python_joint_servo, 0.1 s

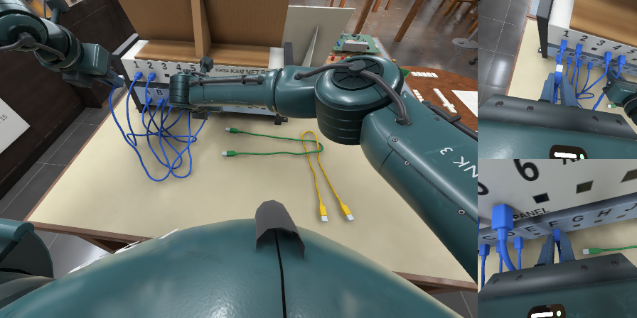R joints 89 -21 -112 52 56 -64 89, 590 168 73, 71 1 -71, 1 -100 1, 13. L joints 118 78 -113 115 -107 62 -137, 506 369 190, 60 1 -80, 1 -100 0, 13. Torso joints 342. Base. Head 8 52. Camera 104 11 463, 61 9 -79, 14 -99 0
right.servo_j([1.559, -0.370, -1.957, 0.906, 0.972, -1.121, 1.549])
right.gripper.move(0.013)
left.servo_j([2.056, 1.356, -1.980, 2.006, -1.869, 1.089, -2.400])
left.gripper.move(0.013)
torso.move(0.342)
base.move(0.000, 0.000, 0.000)
head.move(0.140, 0.908)

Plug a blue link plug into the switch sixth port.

right.servo_j([1.557, -0.376, -1.956, 0.897, 0.972, -1.127, 1.552])
right.gripper.move(0.023)
left.gripper.move(0.000)
